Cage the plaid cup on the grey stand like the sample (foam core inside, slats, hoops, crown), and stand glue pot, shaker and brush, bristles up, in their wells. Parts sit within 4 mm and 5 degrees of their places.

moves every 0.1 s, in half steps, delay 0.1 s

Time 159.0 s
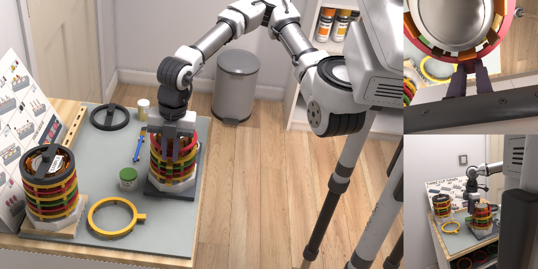C540 R494712473500599487600499491015e554638547

R500518500
hold
hold
R502502499500502500511
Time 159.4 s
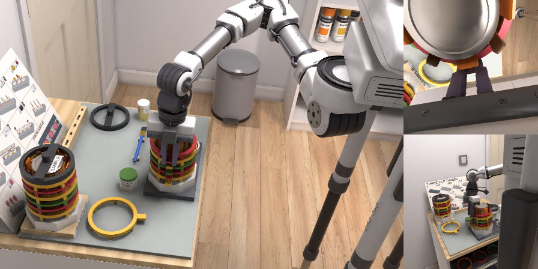C540 R494716473500599488600499491015e553639547

hold
R500502500500500500500
hold
R500496500
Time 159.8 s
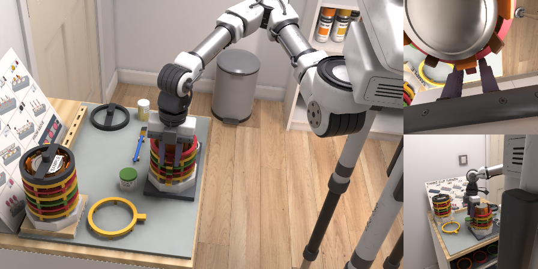C540 R494716473500599488600499490026e553639547

R500478496
R499458494500498500500
R497450490500490500500
R494456488500478500500
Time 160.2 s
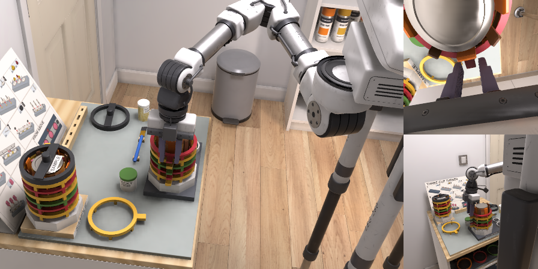C540 R494711472500599488600499491026e553637547

R486482482500458500500
R481508476500440500503e453532488
R479524472500430500500e448538486
R479528472500428500500e448532482
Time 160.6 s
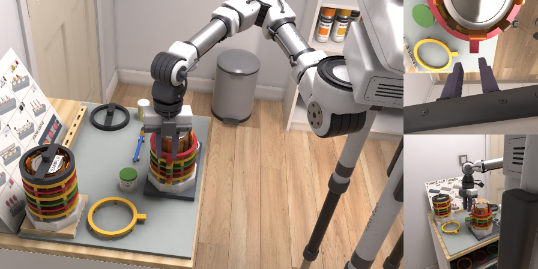C540 R491707468503599488598499520026e548638544

R480528474500428500500e448530477
R479528472500430500500e450530476
R478532475501430502500
R477534473499428503500
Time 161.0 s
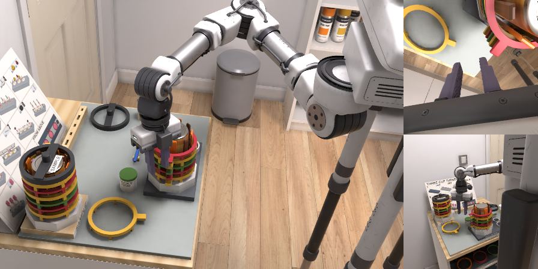C540 R487713463510599491575499566029e537645540

R478538475500428500500
R478542475500430500500
R478550475499434503500
R482558478499440503500
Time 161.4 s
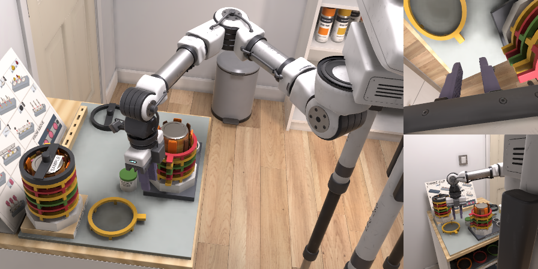C540 R482721457513599497531499595029e527651533

R488556486500458500500
R492548493500476500500
R496530497
hold
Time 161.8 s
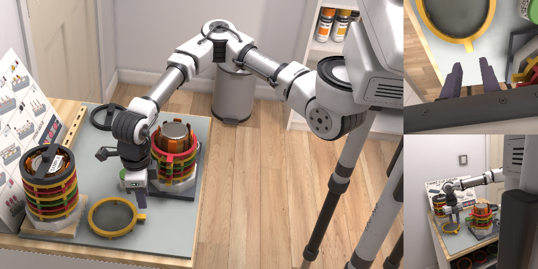C540 R480733454513599500499500600029e521657529

hold
R500498500
hold
hold
R500512500
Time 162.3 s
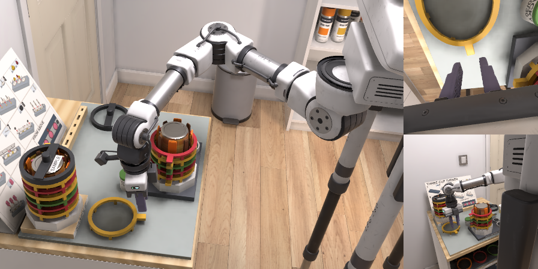C540 R480734454513599500498500600029e521658529

R500526500
R500536500
R500538500
R499538498
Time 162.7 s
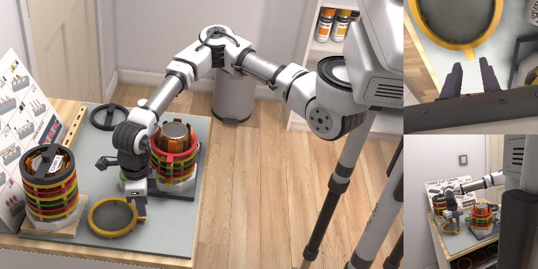C540 R480740454513599500498500600029e520660528

R500538500
R502536499
R500530500500498500471e498520496
R500516500e498514496
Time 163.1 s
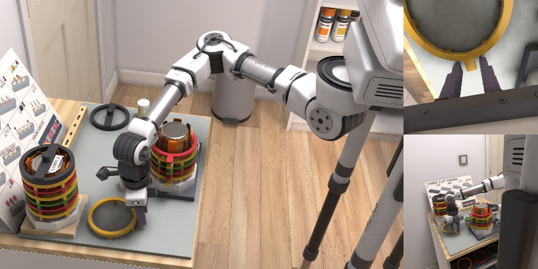C540 R480748454513599501498500600029e520664527

Re499506498
hold
hold
R500500500
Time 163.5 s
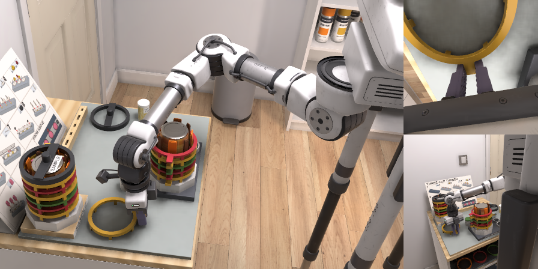C540 R480749454513599501497500600015e520666527

R500496500
R500478500
R500454500
R500428500
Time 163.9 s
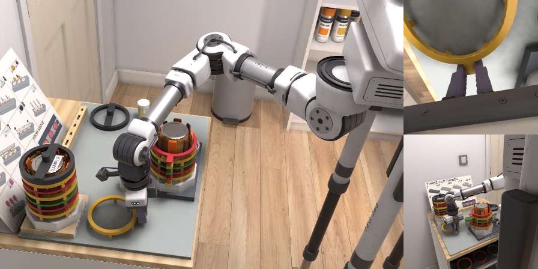C540 R480747454513599501497500600015e520665527

R500408500
R500398500
R501398502500504500500
R505398504500514500500
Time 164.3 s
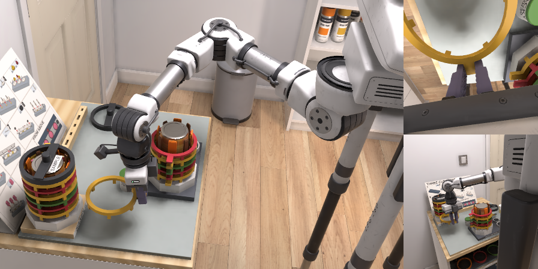C540 R479729454513599501497500600015e521655529

R510402511500530500500e522454513
R516418519500550500500
R520436526499566498500
R522452529499574498500
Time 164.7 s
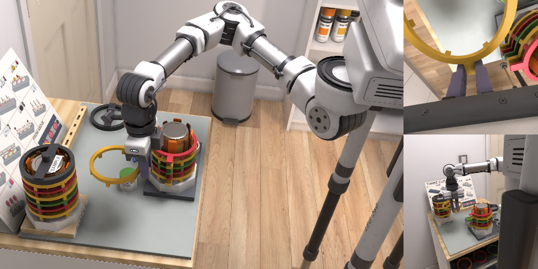C540 R482707457512599497526500597015e526645532

R523466528499576498500
R523474528500576500500
R522480529502574499500
R522482529500574500500
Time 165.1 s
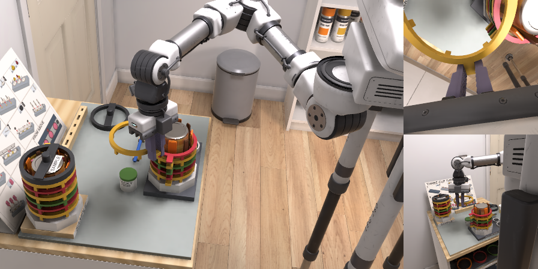C540 R487700463508599491573500568015e537637538

R522484529500576500500e557474523
R522490529499576498500
R522496529499572498500
R519510524500562500500
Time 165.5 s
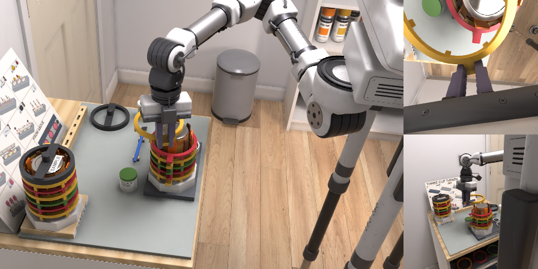C540 R491697469503599488598500519015e549631543

R514522520500548500500
R507518510500526500500
R502506504
hold
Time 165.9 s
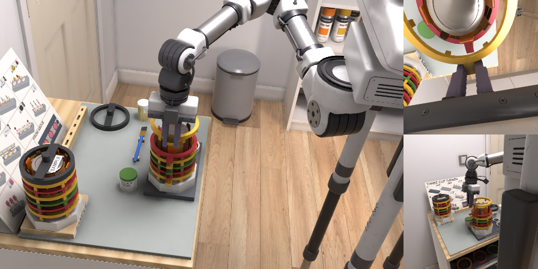C540 R494700472499599487600500490015e557628545

R500500500500500500500
R500502500
R499508503502500499500
R499514503
R500520500
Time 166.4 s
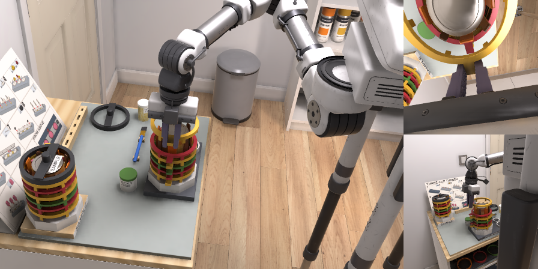C540 R494700473499599487600500490015e557628545

R500522500
R500522500
R500524500
R500522500
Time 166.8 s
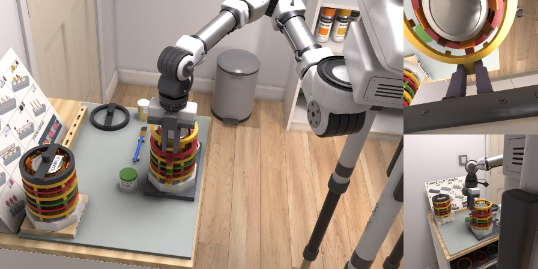C540 R494705473499599488600499490015e555629545

R500520500
R500518500
R500514500
R500508500
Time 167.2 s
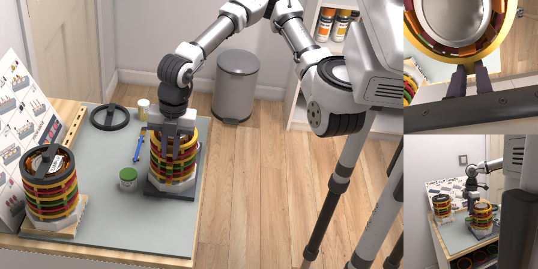C540 R494710473499599488600499490015e554631545

hold
hold
R500500500
hold
hold
hold
R500500500500500500511
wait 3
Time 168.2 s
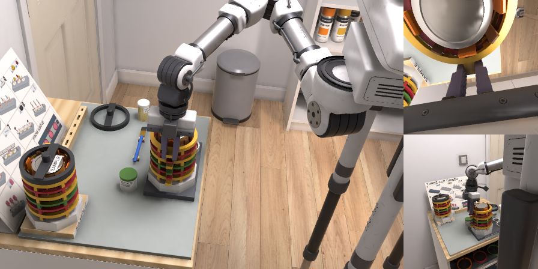C540 R494710473499599488600500490015e554631545

hold
hold
R499492498
R500474496
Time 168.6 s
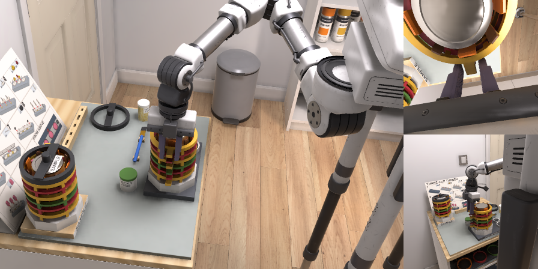C540 R494710473499599488600499490026e554631545

R498450496
R494428505e513488500
R484432526502500499514e512514510
R466472558e510530515
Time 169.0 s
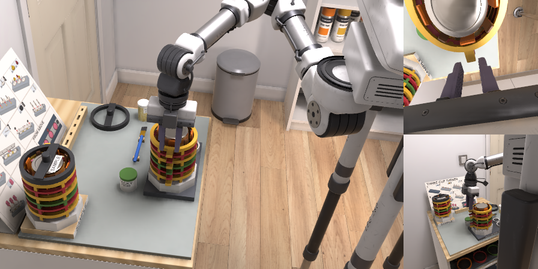C540 R493701473499599488600500490026e556628544

R451510581502500499500e510530515
R446526593504502500500e505526511
R446530593
R446530593504500500500
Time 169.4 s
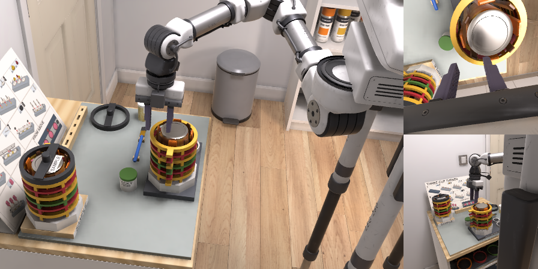C540 R484699488500600490600499490040e558634547

R446530593504500500500
R447530590504500500500
R447530590504500500500
R445530591504500500500
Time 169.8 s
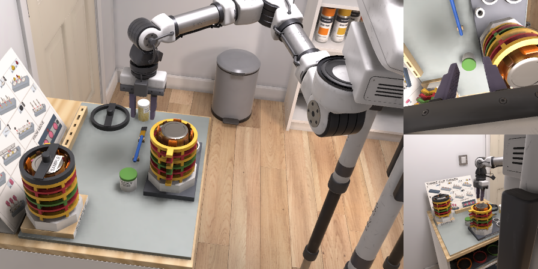C540 R473706507500600493599499490040e556639548

R445530591505500502500
R447530590505500502500
R447530590504500500500
R446530593504500500500
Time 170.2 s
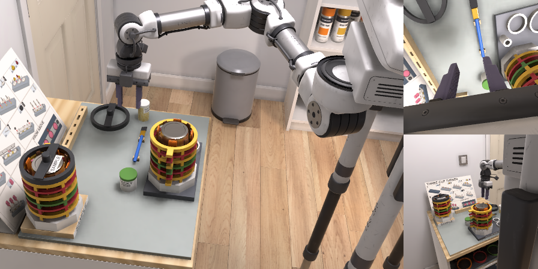C540 R462712527501600495600499490040e551644547

R445530591505500502500
R444530589505500502500
R449536584504500500500
R458550571504500500500
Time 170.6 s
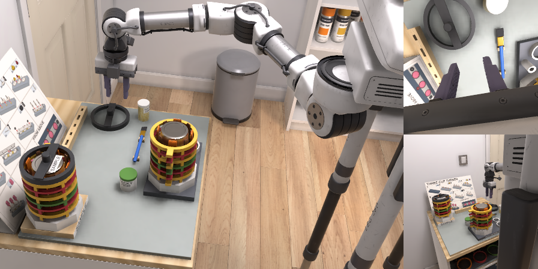C540 R451719546501600498600499490040e541650543

R467560550
R480558526
R492546511
R498524501
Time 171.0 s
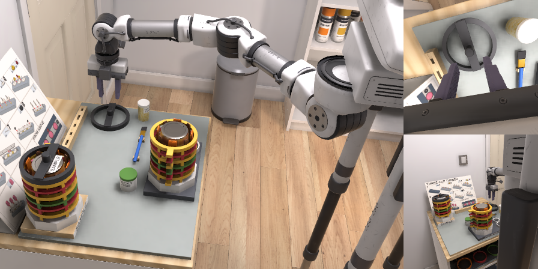C540 R444730558502600500600498490040e531659538

hold
hold
hold
R500514500
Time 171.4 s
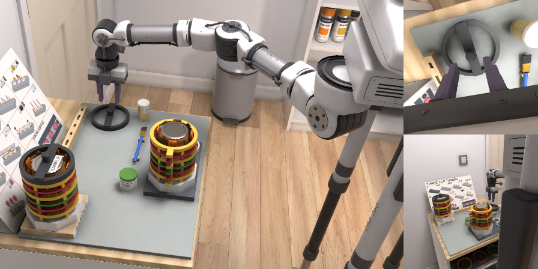C540 R444733558501600500600499491040e531660538

R500530500
R500542500
R500544500
R500540500
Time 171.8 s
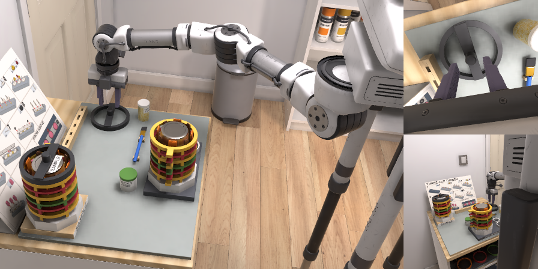C540 R444738558501600500600499491040e531663537

R499534498
R499520498
hold
hold
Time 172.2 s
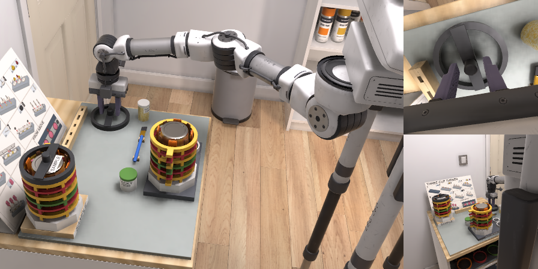C540 R444745558501600500600499491040e530667536

R500500500500500500460
hold
hold
hold
hold
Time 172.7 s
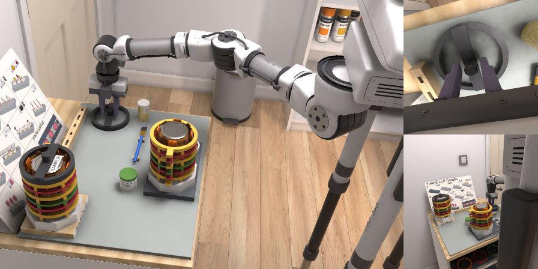C540 R444745558501600500600499491024e530667536

hold
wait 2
R500488500
R500466500
R500440500
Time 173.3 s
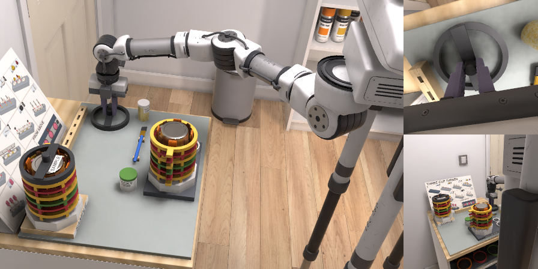C540 R444745558501600500600499491019e530667536

R500418500
R502406499
R505402497
R512406485500500500500
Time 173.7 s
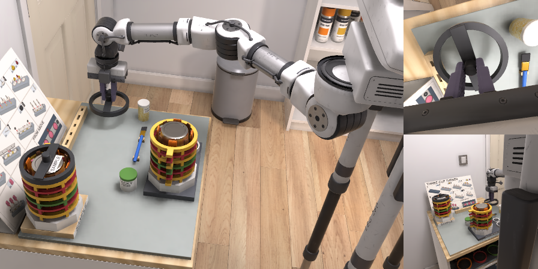C540 R444729558501600501600499490019e532658538

R525414469
R541430448500502500500
R555452432
R563468421499504498500e564472528
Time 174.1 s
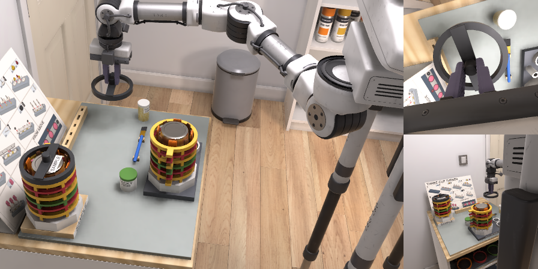C540 R449711551501600501599499490019e539647542

R566474417e559476524
R566474417497502499500e554472517
R566474417497502499500
R564474418499504498500
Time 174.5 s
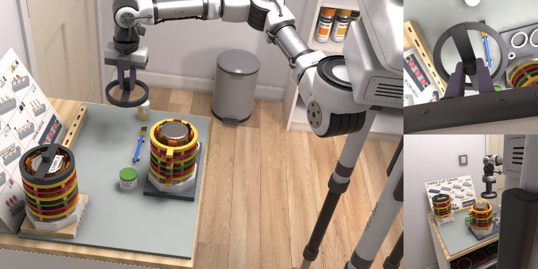C540 R461705537501600501599499488019e552640547

R564474418
R564474418497502499500
R564474418497502499500
R564472418497504499500e527480500
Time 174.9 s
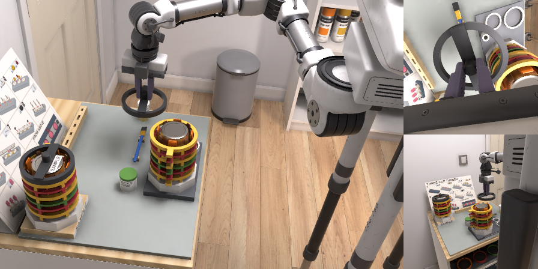C540 R474699519501600501599499486019e561633548

R566472417e522504507
R563480421499502498500e513510507
R557490426499502498500e508500503
R542506442
